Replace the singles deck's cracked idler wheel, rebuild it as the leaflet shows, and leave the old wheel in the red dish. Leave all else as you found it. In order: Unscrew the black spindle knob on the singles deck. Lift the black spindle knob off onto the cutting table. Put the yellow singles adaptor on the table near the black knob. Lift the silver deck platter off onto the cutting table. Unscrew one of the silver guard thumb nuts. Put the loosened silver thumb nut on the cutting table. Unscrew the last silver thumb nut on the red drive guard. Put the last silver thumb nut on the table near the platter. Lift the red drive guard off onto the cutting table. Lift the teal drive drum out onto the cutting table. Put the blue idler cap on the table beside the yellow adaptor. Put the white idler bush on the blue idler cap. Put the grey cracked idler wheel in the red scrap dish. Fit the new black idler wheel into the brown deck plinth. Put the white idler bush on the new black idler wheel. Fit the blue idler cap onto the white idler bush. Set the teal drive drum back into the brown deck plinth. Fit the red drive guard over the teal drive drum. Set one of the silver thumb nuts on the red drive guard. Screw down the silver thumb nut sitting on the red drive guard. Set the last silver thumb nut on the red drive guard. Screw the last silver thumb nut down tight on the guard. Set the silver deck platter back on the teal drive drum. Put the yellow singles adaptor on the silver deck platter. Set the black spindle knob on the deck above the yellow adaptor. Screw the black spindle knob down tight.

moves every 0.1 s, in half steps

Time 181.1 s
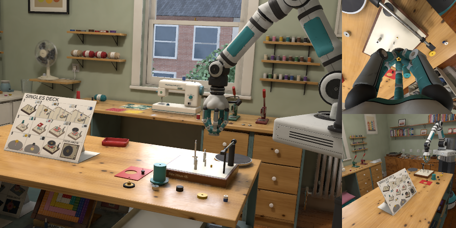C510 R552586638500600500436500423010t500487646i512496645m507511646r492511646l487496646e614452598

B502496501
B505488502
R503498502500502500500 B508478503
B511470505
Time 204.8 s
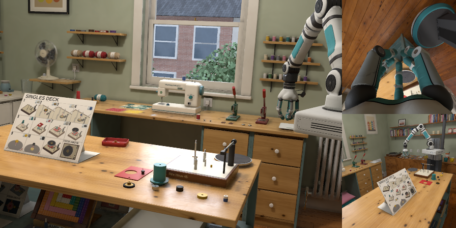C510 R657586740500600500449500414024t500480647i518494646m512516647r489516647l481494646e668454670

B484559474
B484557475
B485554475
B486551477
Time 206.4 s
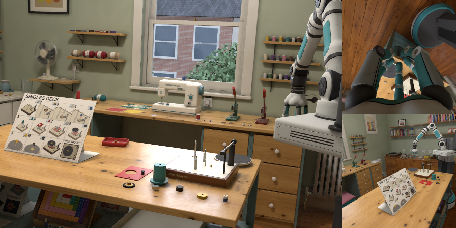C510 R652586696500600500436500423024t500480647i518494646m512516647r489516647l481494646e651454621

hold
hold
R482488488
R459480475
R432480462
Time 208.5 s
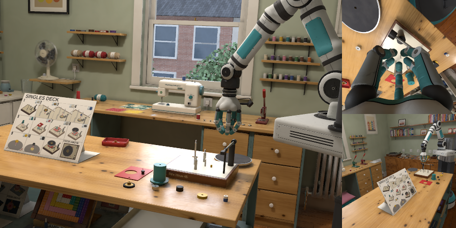C510 R564589649501600500436501423024t500480647i518494646m512516647r489516647l481494646e618452604

R405512448
R405512448
R405512448
R406514449
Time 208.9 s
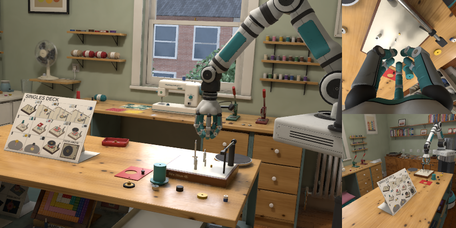C510 R543592637501600500436501423024t500480647i518494646m512516647r489516647l481494646e606458602

R406514449
R406516449
R405516448
R405516448
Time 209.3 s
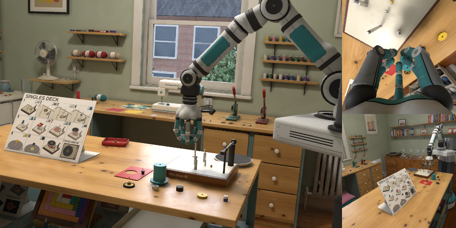C510 R522596626501600500436501423024t500480647i518494646m512516647r489516647l481494646e593466599

R406516449
R406518449
R406518449
R407520448
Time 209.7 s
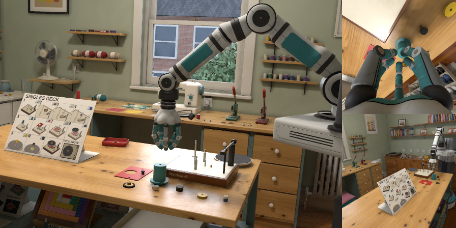C510 R501600615501600500436501423024t500480647i518494646m512516647r489516647l481494646e581478594

R409520449
R408524451
R410526452
R417530454
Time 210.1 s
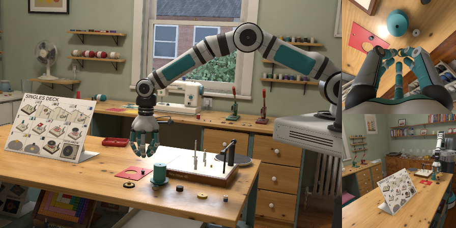C510 R483605605501600500436501423024t500480647i518494646m512516647r489516647l481494646e570495590

R430534461
R456540476
R482540491
R498524499
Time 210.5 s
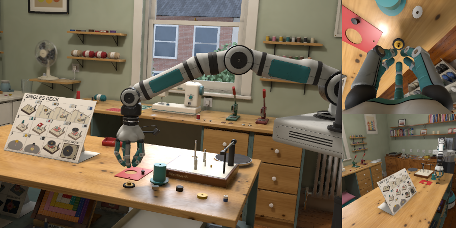C510 R470615598501600500436501423024t500480647i518494646m512516647r489516647l481494646e564512587

hold
hold
hold
R503498499
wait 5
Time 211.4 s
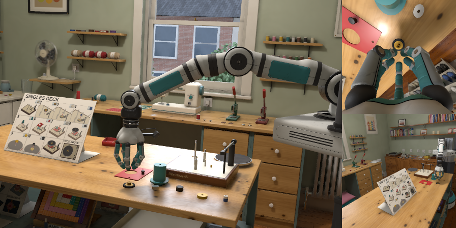C510 R470616598500600500436500423024t500480647i518494646m512516647r489516647l481494646e564513587

R506496502
hold
hold
hold
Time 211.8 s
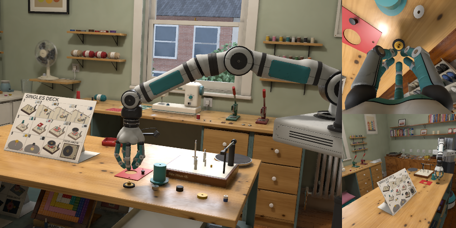C510 R470616599500600500436500423024t500480647i518494646m512516647r489516647l481494646e564512587

R504522501
R504548501500498500500
R503564502
R502560501
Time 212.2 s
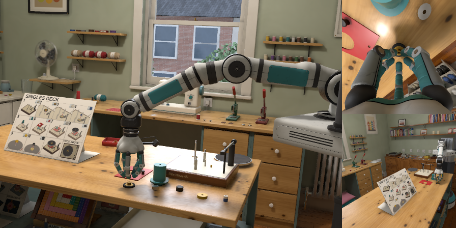C510 R470626599500600500436500423024t500480647i518494646m512516647r489516647l481494646e563519588

R503546499
R503526499
R504510501
hold
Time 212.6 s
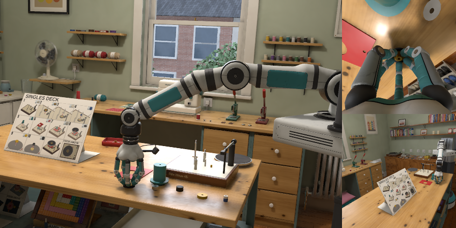C510 R470632599500600500436500423024t500480647i518494646m512516647r489516647l481494646e562525588

hold
Rt500502500i499500500m499498500r501498500l501501500
Rt500505500i495501500m497496500r503496500l504502500
Rt500505500m497496500r503496500
Rt500505500i495502500m497495500r503495500l505501500
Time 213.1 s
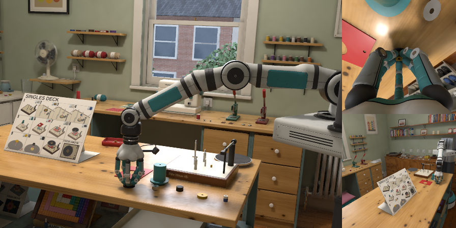C510 R470632599500600500436500423017t500484647i515495647m510513647r490513647l484495647e562525588

Rt500505500i495502500m497496500r503496500l505501500
Rt500501499i498501499m498498499r502498499l502500499
Rt500504497i494502496m496495496r504495496l506502496
Rt500505496i492503494m494492494r506492494l508503494
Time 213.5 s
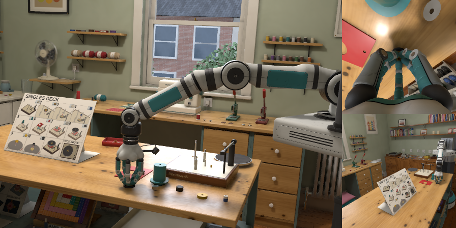C510 R470632599500600500436500423010t500487646i512496646m508510646r492511646l487496646e562525588

Rm495493495r505493495
Ri493502496l507503496
hold
hold
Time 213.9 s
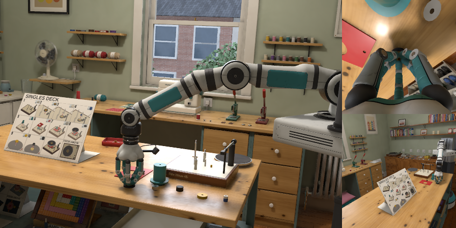C510 R470632599500600500436500423010t500487646i512496646m508510646r492510646l487496646e562525588

R503480499
R506460502
R519438508
R537424517
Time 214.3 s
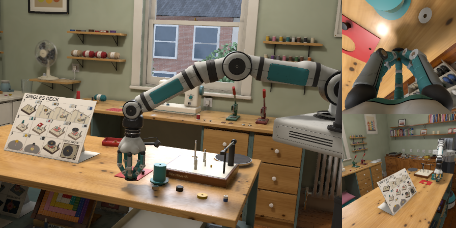C510 R473623600500600500436500423010t500487646i512496646m508510646r492510646l487496646e563517588

R557420531
R573428539
R581438544
R586444548
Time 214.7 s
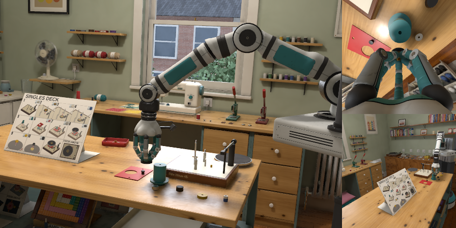C510 R488609609499600500436500423010t500487646i512496646m508510646r492510646l487496646e571493592

R589452547
R590456548
R592462549
R594466551
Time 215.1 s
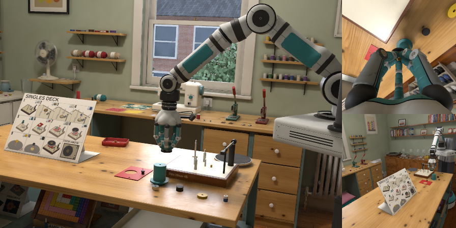C510 R507600620499600500436500423010t500487646i512496646m508510646r492510646l487496646e583476596

R595470552
R594472553
R594476553
R595480552
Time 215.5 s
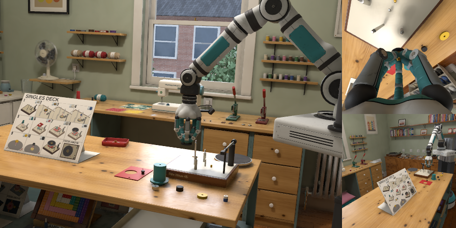C510 R527595631499600500436500423010t500487646i512496646m508510646r492510646l487496646e595465600

R597488553
R594498551
R576512541
R555530529
